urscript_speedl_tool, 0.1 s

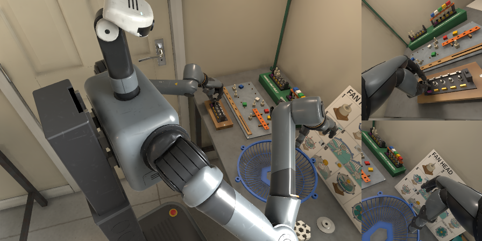R 390 704 575, 0 100 0, 86 0 51, 96, tips 17 -13 122, 29 106 123, 6 107 125, -18 107 121. L 108 842 947, 5 100 1, -84 5 -55, 0, tips 17 -33 123, 24 -57 124, 6 -44 67, -13 -41 59. Base. Camera 897, -5 72 69, 100 7 0

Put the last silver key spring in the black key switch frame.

speedl(in_tool([0.000, 0.000, 0.000, 0.00, 0.00, 0.00]), a=5) # right
rq_move(0) # right
set_thumb([0.000, 0.000, 0.000]) # right
set_index([0.000, 0.000, 0.000]) # right
set_middle([0.000, 0.000, 0.000]) # right
set_ring([0.000, 0.000, 0.000]) # right
speedl(in_tool([-0.002, 0.002, 0.029, 0.00, 0.00, 0.00]), a=5) # left
rq_move(253) # left
set_thumb([0.000, 0.000, 0.000]) # left
set_index([0.000, 0.000, 0.000]) # left
set_middle([0.000, 0.000, 0.000]) # left
set_ring([0.000, 0.000, 0.000]) # left
set_base([0.000, 0.000, 0.00])
